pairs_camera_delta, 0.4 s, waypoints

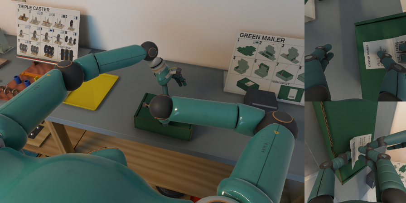R 66 45 818, 17 12 98, 22 -97 9, 13, tips 0 -15 145, 12 15 147, -12 14 147. L 108 -33 896, 52 66 54, -43 75 -51, 110, tips 0 64 146, 12 -64 146, -12 -63 147. Base. Camera 1551, 2 -73 -68

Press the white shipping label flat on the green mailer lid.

R: position x=+1 y=-1 z=+3 rotation rx=-0.1 ry=+0.0 rz=+0.0 grip=+1 thumb thumb_x=+0 thumb_y=-1 thumb_z=+1 index index_x=+0 index_y=+0 index_z=+0 middle middle_x=+0 middle_y=+0 middle_z=+0 | L: position x=+0 y=+4 z=+9 rotation rx=+1.7 ry=+0.2 rz=-0.2 grip=-15 thumb thumb_x=+0 thumb_y=-6 thumb_z=+1 index index_x=+0 index_y=+0 index_z=+0 middle middle_x=+0 middle_y=+0 middle_z=+0 | base forward=+0 left=+0 turn_left=+0.0
